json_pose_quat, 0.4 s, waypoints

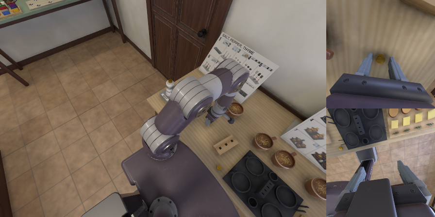R 240 -333 1173, 0 -1 -100, 0 -100 1, 94. L 438 190 884, 1 1 -100, -100 -3 -1, 46. Base. Head 55 60. Camera -20 54 1692, 29 41 -87, 82 -57 0
{"right": {"position": [0.240, -0.333, 1.173], "rotation": [0.005, 1.000, 0.000, 0.000], "gripper": 0.094}, "left": {"position": [0.438, 0.190, 0.884], "rotation": [0.004, -0.718, 0.696, 0.000], "gripper": 0.046}, "base": [0.000, 0.000, 0.000], "head": [0.961, 1.047]}

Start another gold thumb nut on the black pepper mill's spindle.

{"left": {"position": [0.438, 0.190, 0.878], "rotation": [0.005, -0.718, 0.696, -0.001]}, "head": [0.959, 1.046]}
